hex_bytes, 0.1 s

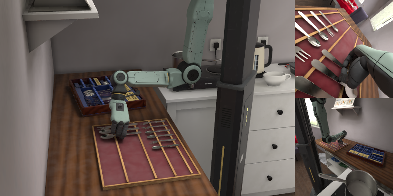R -127 802 1452, -19 98 2, 21 6 -97, 0, tips 23 43 128, 25 68 130, 8 52 83, -14 48 74. Base. Camera 813, 0 39 92, 100 0 0

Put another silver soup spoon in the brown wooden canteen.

800800800800800800FF48008008008008008008008017E080080D7EA800800800
